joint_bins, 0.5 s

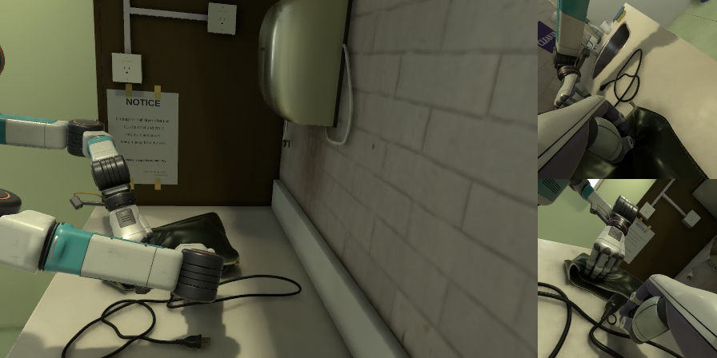R joints 91 77 -104 62 164 -81 -104, 478 -458 43, 14 44 -88, 28 84 47, 0, tips 14 44 120, 21 54 121, 4 50 123, -12 52 120, -28 54 107. L joints 91 -14 -93 79 73 -54 4, 402 -331 26, 19 5 -98, 0 100 5, 0, tips 13 -44 121, 22 -52 120, 4 -52 125, -13 -48 120, -28 -50 106. Torso joints 358. Camera 221 -1166 497, 51 81 -28, 86 -51 8

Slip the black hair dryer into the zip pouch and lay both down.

114 125 140 129 127 132 126 0 128 128 128 128 128 128 128 128 128 128 128 128 128 128 128 120 128 129 126 121 127 126 0 128 128 128 128 128 128 128 128 128 128 128 128 128 128 128 128
